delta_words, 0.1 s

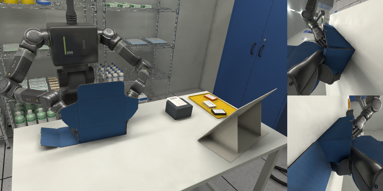R -269 638 813, 28 73 -62, 91 -1 41, 0, tips 16 42 123, 21 55 126, 4 53 125, -12 51 121, -27 52 109. L -75 628 915, 15 77 -62, 94 8 33, 26, tips 15 -26 124, 21 -67 125, 4 -68 125, -13 -67 121, -27 -70 109. Base. Camera 658, 3 45 89, 100 -6 0

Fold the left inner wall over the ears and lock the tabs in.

R left 4 down 16 near 5 tipleft 1t501509497i500491497m500496498r500499500l500500500 L right 2 tipnear 1 cw 1 tipleft 2 close 7t500495500i500499500m500505500r500505500l500505500 B500500500
